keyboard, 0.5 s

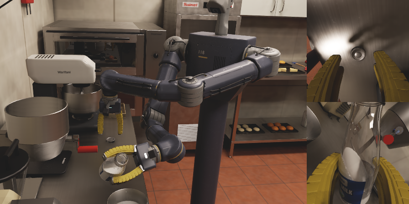R -127 528 812, -89 11 -43, -37 -73 58, 65. L -172 570 1178, 0 100 0, -100 0 -6, 67. Camera 620, 1 33 94, 100 -4 0

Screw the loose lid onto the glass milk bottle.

R> a3 f1 w55 k17 e3 l5 x9 L> f37 w1 x46
